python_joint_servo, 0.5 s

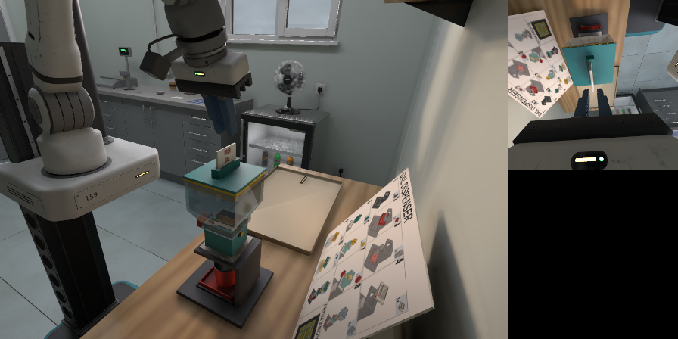R joints 8 16 103 24 66 71, 544 15 1203, 1 38 -93, -100 0 0, 14. Torso joints 608. Base. Camera 791 -349 1322, -42 81 -42, 88 47 4
arm.servo_j([0.141, 0.273, 1.796, 0.420, 1.158, 1.245])
arm.gripper.move(0.014)
torso.move(0.608)
base.move(0.000, 0.000, 0.000)

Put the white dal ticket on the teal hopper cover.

arm.servo_j([0.161, 0.113, 1.946, 0.410, 1.177, 1.236])
arm.gripper.move(0.053)
